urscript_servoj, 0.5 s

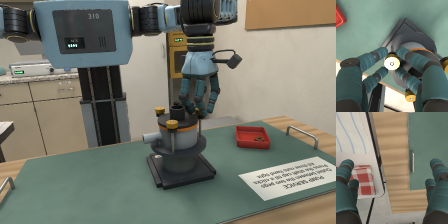R joints 112 54 -103 103 -76 92 138, 470 -234 243, 0 0 -100, 0 100 0, 112, tips 19 -66 131, 19 66 131, -19 66 131, -19 -66 131. L joints 97 60 -100 97 -87 86 -11, 493 300 158, 0 0 -100, 67 -74 0, 11, tips 19 14 131, 19 -14 131, -19 -14 131, -19 13 131. Torso joints 744. Base. Camera 966 146 322, -93 15 -33, 17 98 -4
servoj([1.9530, 0.9373, -1.7892, 1.7933, -1.3338, 1.6125, 2.4069]) # right
rq_move(0) # right
set_thumb([0.019, -0.066, 0.131]) # right
set_index([0.019, 0.066, 0.131]) # right
set_middle([-0.019, 0.066, 0.131]) # right
set_ring([-0.019, -0.066, 0.131]) # right
servoj([1.6984, 1.0453, -1.7403, 1.6984, -1.5179, 1.5043, -0.1930]) # left
rq_move(229) # left
set_thumb([0.019, 0.014, 0.131]) # left
set_index([0.019, -0.014, 0.131]) # left
set_middle([-0.019, -0.014, 0.131]) # left
set_ring([-0.019, 0.013, 0.131]) # left
set_torso([0.744])
set_base([0.000, 0.000, 0.0000])

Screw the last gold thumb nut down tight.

servoj([1.9511, 0.9377, -1.7903, 1.7944, -1.3355, 1.6100, 2.4073]) # right
servoj([1.6998, 1.0441, -1.7464, 1.6945, -1.5136, 1.4994, 1.0243]) # left
set_middle([-0.019, -0.015, 0.131]) # left
set_ring([-0.019, 0.014, 0.131]) # left
set_torso([0.745])
set_base([0.000, 0.000, -0.0005])
